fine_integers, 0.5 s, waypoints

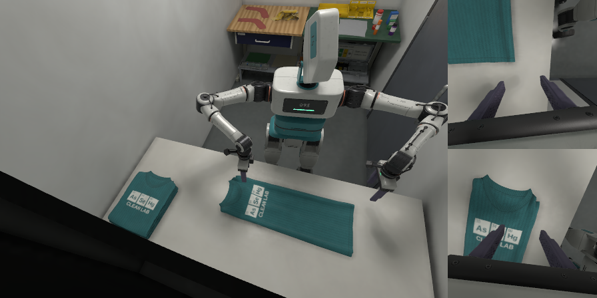R 428 -258 153, 2 0 -100, -100 1 -2, 83. L 430 358 153, 2 0 -100, -100 1 -2, 84. Base. Camera 1011 -129 1218, -55 -21 -81, -21 97 -11
42816,-25807,15287,-21992,22218,-188,8274,43022,35767,15316,-22046,22197,-166,8367,0,0,0

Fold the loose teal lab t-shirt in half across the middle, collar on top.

42784,-25702,15335,-21998,22227,-213,8274,42895,35877,15347,-22053,22206,-189,8367,3467,272,1908
